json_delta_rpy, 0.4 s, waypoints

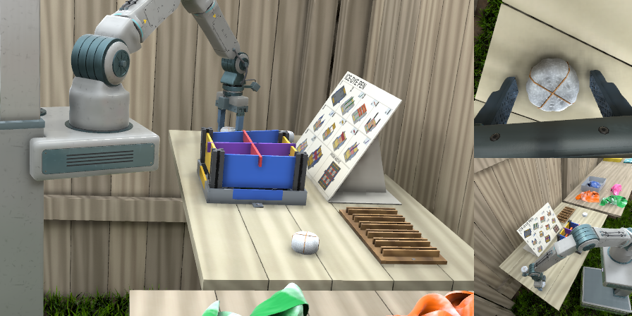R 589 264 23, -1 0 -100, 16 -99 0, 78. Base. Camera -481 -1554 544, 50 82 -28, 86 -50 8

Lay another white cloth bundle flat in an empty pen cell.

{"arm": {"position": {"x": -0.9, "y": 0.0, "z": 1.3}, "rotation": {"roll": 0.0, "pitch": 0.1, "yaw": 0.5}, "grip": 0.35}}
